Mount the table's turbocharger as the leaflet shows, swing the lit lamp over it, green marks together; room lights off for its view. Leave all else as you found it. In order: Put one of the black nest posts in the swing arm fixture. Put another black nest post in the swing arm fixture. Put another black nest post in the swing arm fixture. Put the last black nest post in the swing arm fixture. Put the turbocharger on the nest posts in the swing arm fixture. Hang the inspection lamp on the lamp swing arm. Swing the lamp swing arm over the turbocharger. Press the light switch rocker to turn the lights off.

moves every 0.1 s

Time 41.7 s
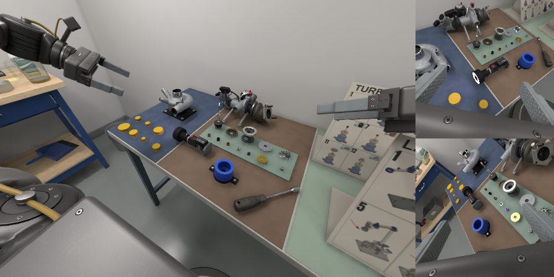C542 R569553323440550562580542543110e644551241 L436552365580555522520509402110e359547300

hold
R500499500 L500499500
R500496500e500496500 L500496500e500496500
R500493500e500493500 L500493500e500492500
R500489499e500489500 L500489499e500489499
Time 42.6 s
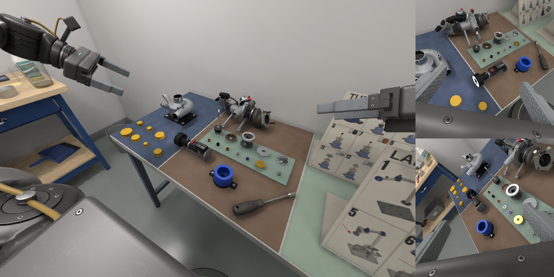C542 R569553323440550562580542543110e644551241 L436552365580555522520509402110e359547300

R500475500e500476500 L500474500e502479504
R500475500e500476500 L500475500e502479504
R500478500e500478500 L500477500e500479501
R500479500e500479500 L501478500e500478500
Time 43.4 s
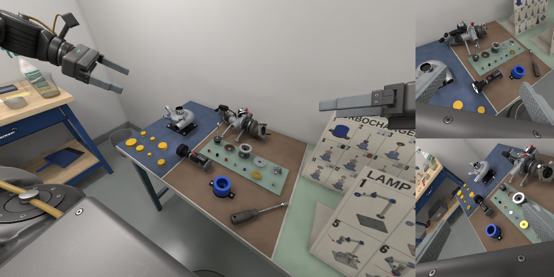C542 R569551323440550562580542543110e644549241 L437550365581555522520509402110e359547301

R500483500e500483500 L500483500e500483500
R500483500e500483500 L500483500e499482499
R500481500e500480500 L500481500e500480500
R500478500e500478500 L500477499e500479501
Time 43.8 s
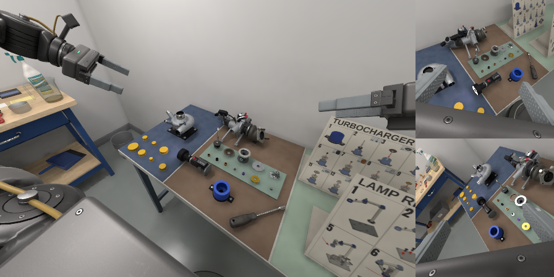C542 R569551323440550562580542543110e644550241 L437550365581555522520509402110e359547301

R500478500e500478500 L500478499e500478500
R500478500e500478500 L500478500e500478500
R500477499e500478500 L500477500e500478500
R500478499e500479500 L500478500e500479500
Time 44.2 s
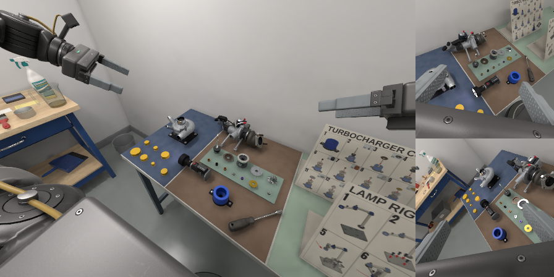C542 R569551323440550562580542543110e644550241 L436550365581555522520509402110e359547301

R500480500e500480500 L500480500e500480500
R500481500e500480500 L500480500e500480500
R500481500e500481500 L500480500e500479499
R500480500e500481500 L500480500e500480500
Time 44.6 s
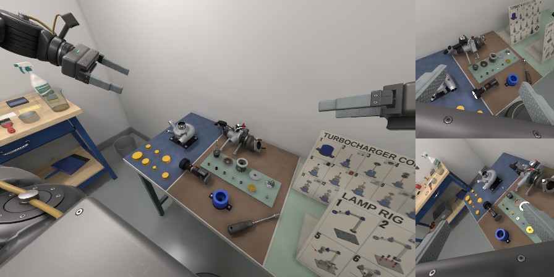C542 R569551323440550562580542543110e644550241 L436550365581555522520509402110e359547301

R500481500e500481500 L500481500e500481500
R500481500e500481500 L500481500e499481499
R500480500e500480500 L500480500e500481500
R500482499e500482500 L500482499e500482500
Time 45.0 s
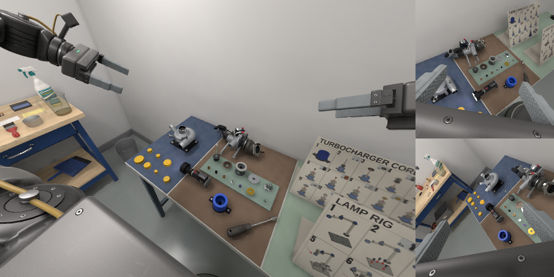C542 R569551323440550562580542543110e644550241 L436550365581555522520509402110e359547301

R501480499e500481500 L501481499e500481500
R501480500e500480500 L501480500e500480499
R500483500e500482500 L500483500e500482500
R500480500e500480500 L500480500e500481501
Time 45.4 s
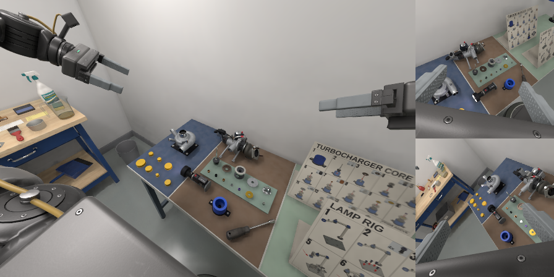C542 R569551323440550562580542543110e644550241 L436550365580555522520509402110e359547301

R500478500e500479500 L500478500e500479500
R500481500e500481500 L500481500e500480499
R500483500e500482500 L500482499e500482500
R500480500e500480500 L500480499e500481500
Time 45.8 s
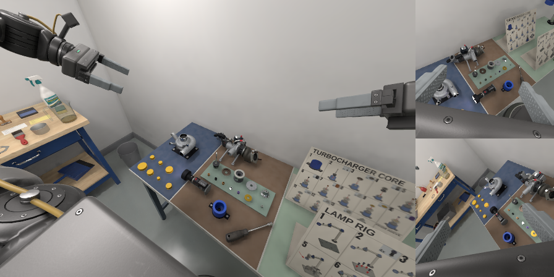C542 R569551323440550562580542543110e644550241 L436550365580555522520509402110e359547301

R500480499e500481500 L500480500e500480500
R500482499e500482500 L500482500e499480498
R500485500e501483499 L500485500e498480497
R500488500e501486499 L500488500e498483496
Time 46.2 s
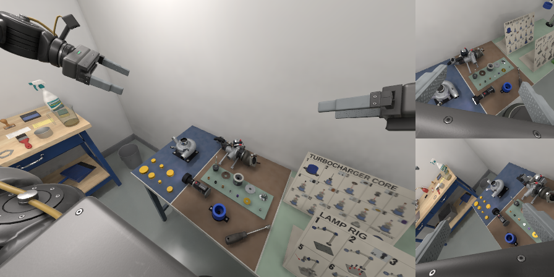C542 R569552323440550562580542543110e644551241 L436551365580555522520509402110e359547300

R500492500e500491499 L500491500e499488498
R500495500 L500495500e500495500
hold
L500499500
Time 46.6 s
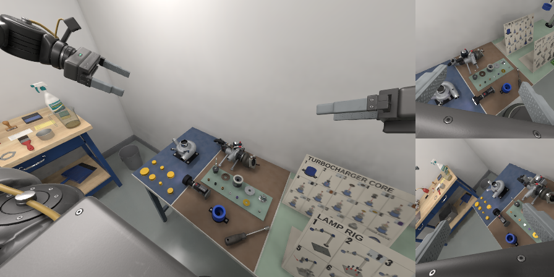C542 R569553323440550562580542543110e644551241 L436552365580555522520509402110e359547300

hold
hold
hold
R501499499 B500500503
B499500510
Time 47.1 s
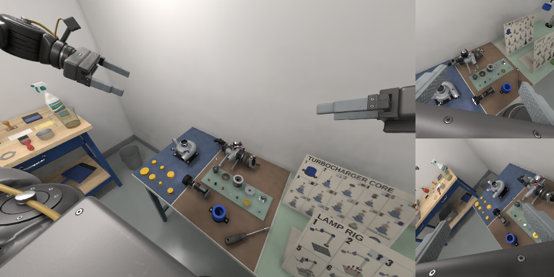C542 R569553323440550562580542543110e644551241 L436552365580555522520509402110e359547300

B499500519
B498500527
R497499500 B497500535
L497500499 B497500542
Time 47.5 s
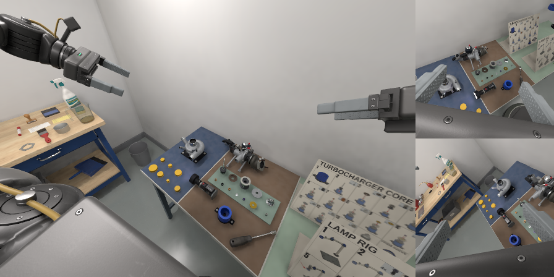C542 R569553323440550562580542543110e644551241 L436552365580555522520509402110e358547299

R498499500 B497500550
B496500557
B495500561
B495500567
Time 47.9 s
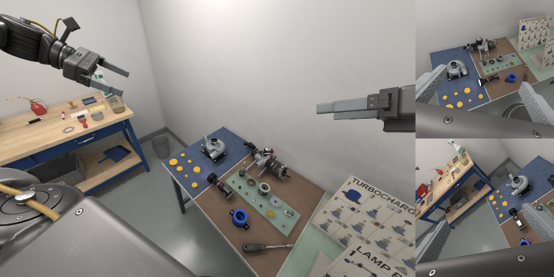C542 R568553324440550562580542543110e644551241 L436552365580555522520509402110e358547299

R499500499 L499499499 B495500572
B495500576
L499500499 B494500578
B494500580
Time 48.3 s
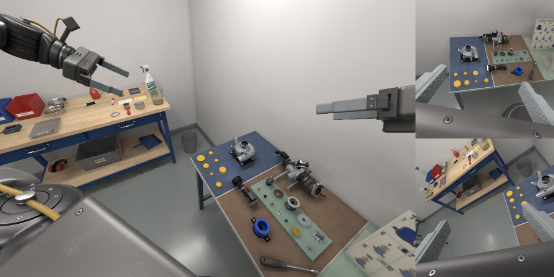C542 R568553324440550562580542543110e644551241 L436552364581555522520509402110e358547299

R499499499 B494500581
B494500582
L500499499 B494500582
B494500580
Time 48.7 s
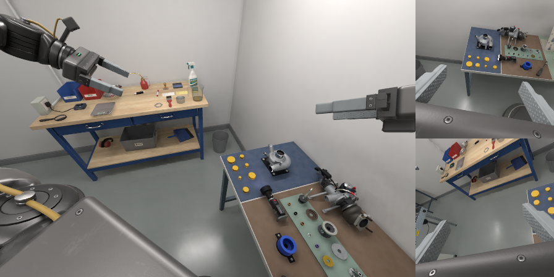C542 R568553324440550562580542543110e644551241 L436552364581555522520509402110e358547299

B494500578
B495500574
B495500571
B495500565
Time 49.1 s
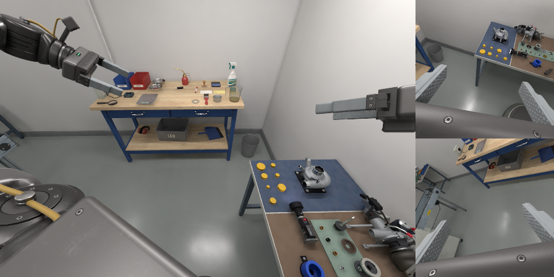C542 R568553324440550562580542543110e644551241 L436552364581555522520509402110e359547299

R502500499 B495500560
B496500555
B497500547
L502500500 B497500539
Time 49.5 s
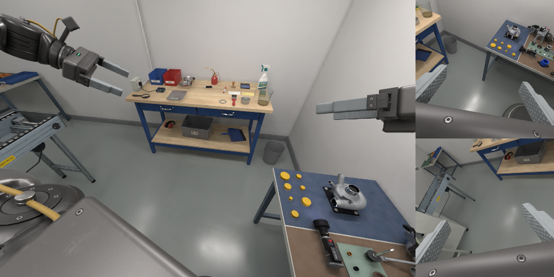C542 R568553324440550562580542543110e644551243 L436552364581555522520509402110e357547297

B497500532
R502500499 B498500524
L502499500 B499500516
R502500499 B499500507
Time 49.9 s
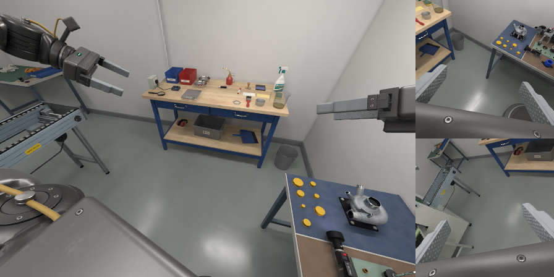C542 R569553323440550562580542543110e644551241 L436552365581555522520509402110e359547299

B497500501
L502500500 B492500497
B485500494
B478500492
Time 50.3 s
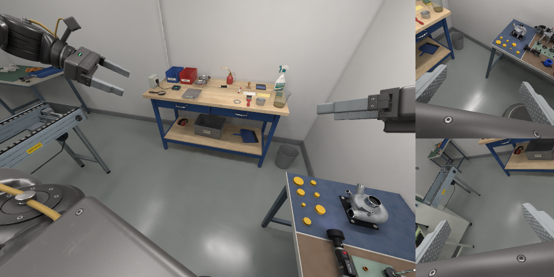C542 R569553323440550562580542543110e643551239 L436552365580555521520508402110e358547298

B471500491
B464500489
B459500487
R499499498 B453501485
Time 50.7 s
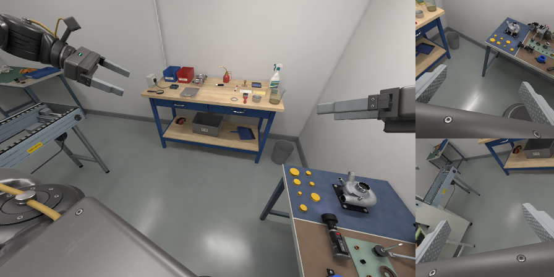C542 R569553323440550562580542543110e643551238 L436552365580555522520509402110e358547298

B447501482
B442501481
B440501481
L499499498 B435501479
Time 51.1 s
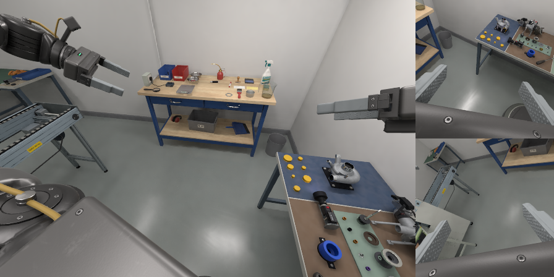C542 R569553323440550562580542543110e642551236 L436552365580555522520509402110e357547297

R499499498 B433501478
B430501476
B429502475
B429502475
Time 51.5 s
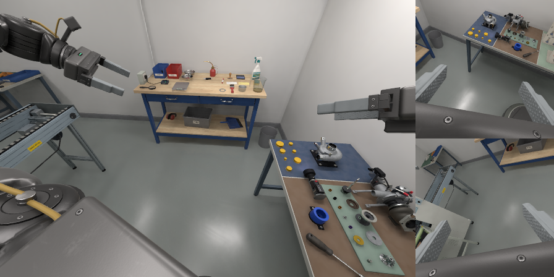C542 R569553323440550562580542543110e644551240 L437552365580555522520509402110e359547299

B430502477
B430501478
B432501478
B434501478
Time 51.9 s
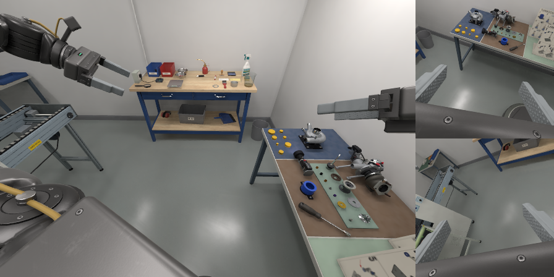C542 R569553323440550562580542544110e644551241 L437552365580555522520509402110e359547300

B436501478
B441501480
B445501481
B450501483
